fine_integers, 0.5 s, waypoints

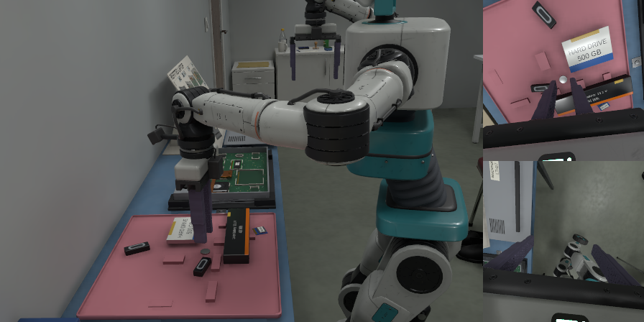R 299 -379 219, 0 0 -100, -96 -29 0, 128. L 372 416 52, 1 -1 -100, 11 -99 1, 30. Base. Camera 19 1152 503, 32 -88 -35, -94 -32 -4
29889,-37858,21889,-25200,18744,34,12800,37199,41603,5193,31249,1764,89,2983,0,0,0

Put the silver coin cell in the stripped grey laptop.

29895,-37863,21885,-25207,18745,26,12800,37155,41624,4063,31321,1779,70,2982,0,2,1
